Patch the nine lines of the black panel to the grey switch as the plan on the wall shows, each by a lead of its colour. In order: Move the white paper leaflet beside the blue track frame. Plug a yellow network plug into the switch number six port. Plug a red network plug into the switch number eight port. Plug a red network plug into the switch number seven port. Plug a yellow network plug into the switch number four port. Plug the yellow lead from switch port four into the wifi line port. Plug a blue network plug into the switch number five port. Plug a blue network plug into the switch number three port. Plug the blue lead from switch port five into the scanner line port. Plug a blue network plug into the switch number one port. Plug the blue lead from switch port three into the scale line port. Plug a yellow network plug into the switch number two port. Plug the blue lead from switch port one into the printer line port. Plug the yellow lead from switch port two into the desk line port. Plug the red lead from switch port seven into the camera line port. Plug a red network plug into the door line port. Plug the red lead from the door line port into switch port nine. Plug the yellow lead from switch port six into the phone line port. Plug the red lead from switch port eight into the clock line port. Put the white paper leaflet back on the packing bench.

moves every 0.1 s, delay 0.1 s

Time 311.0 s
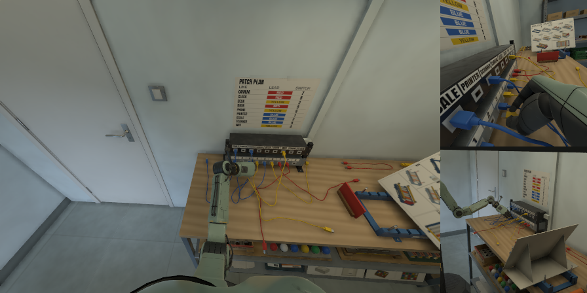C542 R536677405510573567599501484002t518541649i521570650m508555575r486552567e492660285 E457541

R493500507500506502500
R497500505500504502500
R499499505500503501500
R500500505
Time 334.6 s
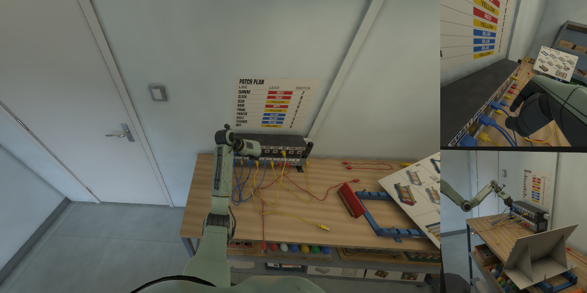C542 R540648398508594534599490503005t519539649i521574650m508552590r486549580e496647304 E457541

R532508471489487494500t500493500
R533508470490487494500
R534508467490487494500
R534507466489487494500
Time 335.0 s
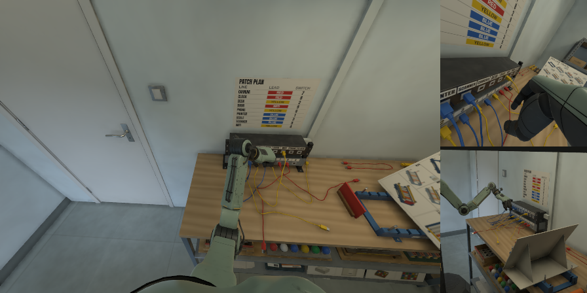C542 R554652384511597520596484525016t519531649i521581650m508552590r486549580e502652295 E457541

R534507466489487494500
R534507466489487494500
R533508466489487494500
R532508467489487494500
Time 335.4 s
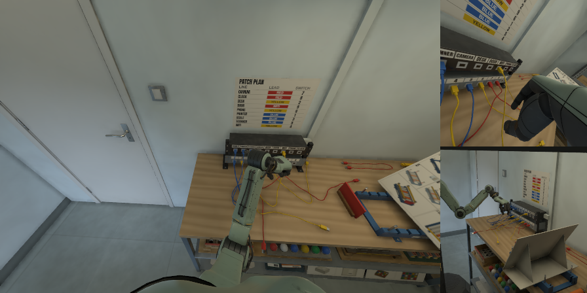C542 R570655368517598507587482547016t519531649i521581650m508552590r486549580e508657286 E457541

R532509467490487494500
R532510466490487494500
R533511465490488494500
R533511464490488494500
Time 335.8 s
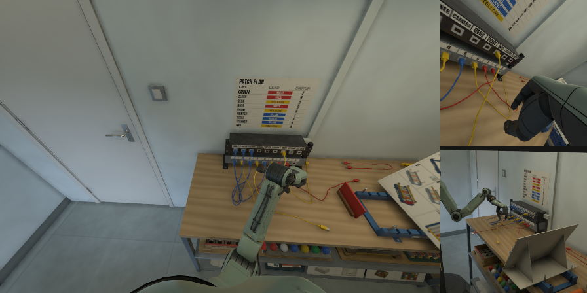C542 R584659353525597495573484566016t519531649i521581650m508552590r486549580e513660277 E457541

R532511464489487494500
R531510465489487494500
R529508466490487493500
R527508467490487493500
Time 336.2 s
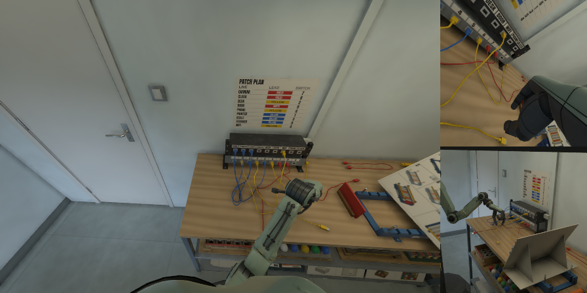C542 R599663337536592486558490581016t519531649i521581650m508552590r486549580e516662268 E457541

R525509470490487494500
R522514475491489495500
R517519480492491496500
R510521487495495497500
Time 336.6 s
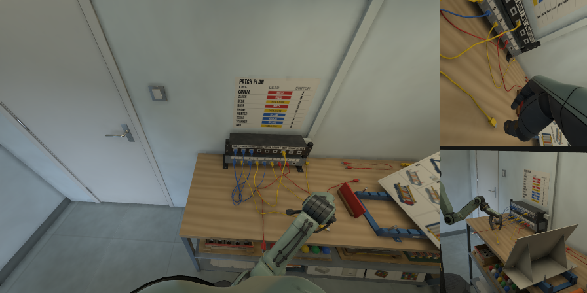C542 R610669324546586481541498591016t519531649i521581650m508552590r486549580e518664262 E457541

R504519494498498498500
R501511498
hold
hold
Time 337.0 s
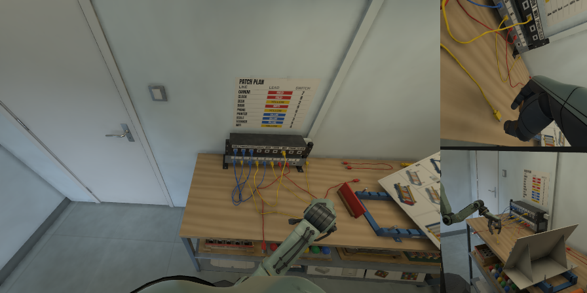C542 R612675321549585480538500593016t519531649i521581650m508552590r486549580e516665258 E457541

R506508501
R512516503500501500500
R516523504500503500500
R516526503500503500500
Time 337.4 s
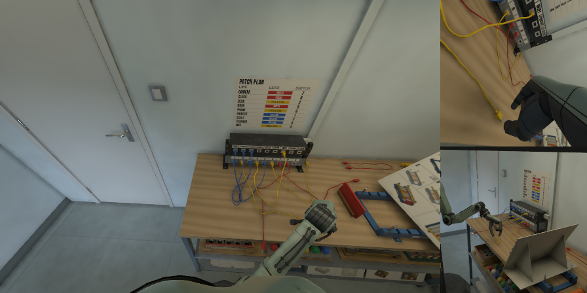C542 R615680322549585479539500592016t519531649i521581650m508552590r486549580e517665258 E457541

R511524502500502500500
R505520501
R501515500501501499500
R500511500
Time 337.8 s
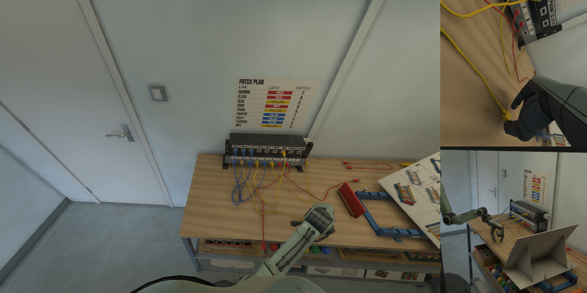C542 R619690323548585477542501591016t519531649i521581650m508552590r486549580e517665259 E457541

R500507500
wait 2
Rt500502500
Rt500505500i500497500
hold
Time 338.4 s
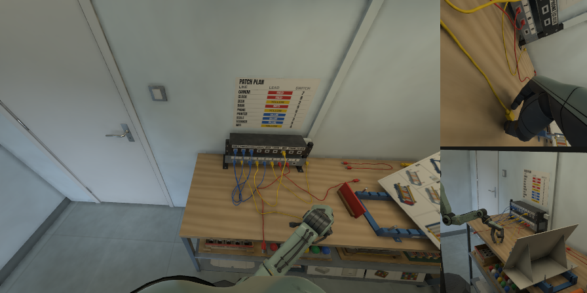C542 R620692323549585478542499591016t519531649i520580650m508552590r486549580e516665258 E457541

Rt501505500
Rt501504500i501496500
Rt501504500
Rt500504500i500495500
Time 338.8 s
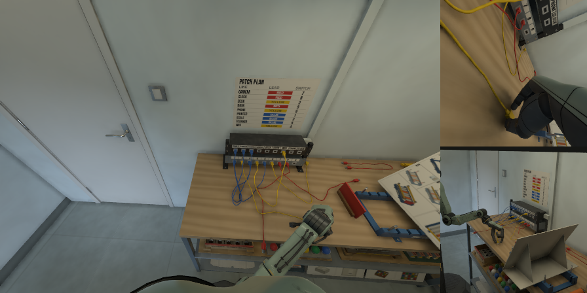C542 R620692323549585478542499591010t519537649i520579650m508552589r486549580e516665258 E457541

Rt500504500i500495500
Rt500504500i501494500
Rt500504500i501493500
Rt500504500i501492499
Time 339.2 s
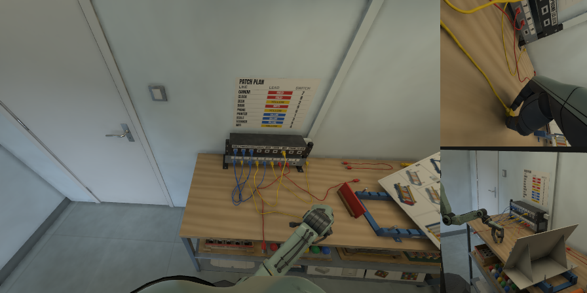C542 R620691323549585478542499591004t519542649i520577651m508552589r486549580e516665258 E457541

Rt500500499i501495499
Rt501512496i503484495m500500498r500500498
Rt503525490i505472489m500500496r500500496
Rt504533485i507464483
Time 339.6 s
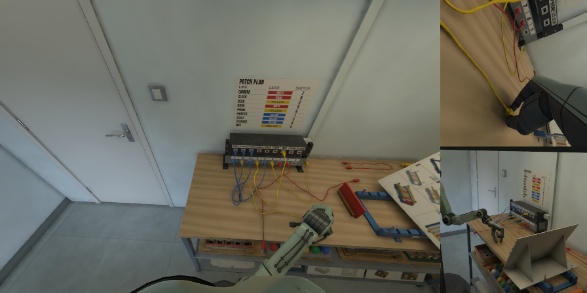C542 R620691323549584478542499591001t520543648i521574651m508552589r486549579e516665258 E457541

Rm500500496r500500496
R499502499m500500496r500500497
R500496499499500501500m500500496r500500497
R500488501499499501500m500500496r500501497
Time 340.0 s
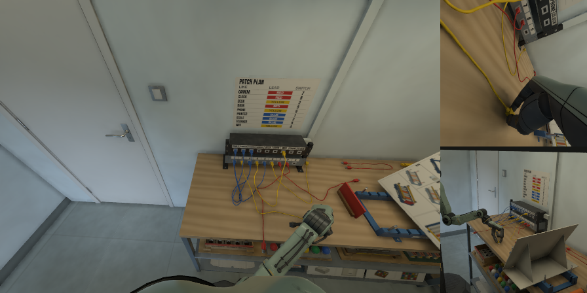C542 R620691323549584478542499591000t519545648i521573650m508553584r486549574e516665258 E457541

R498476505500497501500t504529488i506467486m500500496r500501497
R495470509500494501500t503522492i504474490m500500496r500501497
R492472515499489500500t502515495i503481494m500500497r500501497
R489479520499485500500t503519493i504478492m500501497r500501497
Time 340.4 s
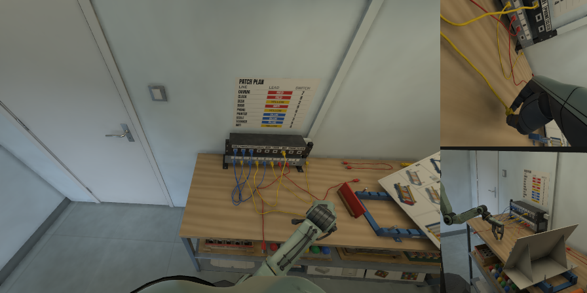C542 R619683325549585480538500593000t519545648i521573651m508553579r486550570e519664260 E457541

R486485523500483500500t503516494i503481493
R485488525501482500500t503520493i504478492r500501499
R484489527501481501500t503523491i504475490
R483488528500481501500t504527489i505472488
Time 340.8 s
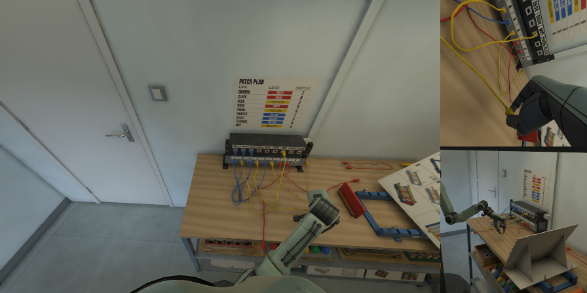C542 R613675336553585493513500599000t520544648i521573650m508554576r486551567e521662263 E457541

R482487528500482500500t504530487i506469486
R481487528500482501500t505533485i507466484
R481485528500481501500
R481485527500481501500
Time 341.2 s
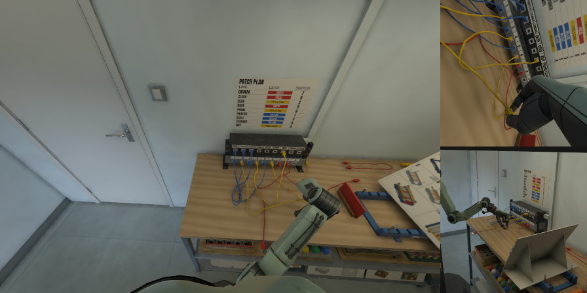C542 R605669349553585507485501599000t519544648i521572650m508554576r486551567e525659268 E457541

R481486526500482501500
R482487526500482501500
R482488526500481501500
R482488526500481501500
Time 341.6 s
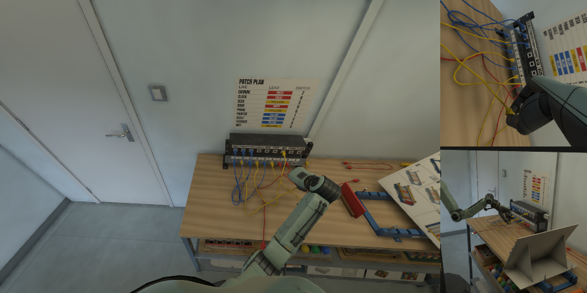C542 R596663361548585521458501591000t520544648i521572650m508554576r486552567e530655274 E457541

R482488526500482500500
R481488526501482500500
R480488526501482501500
R479488527501481501500
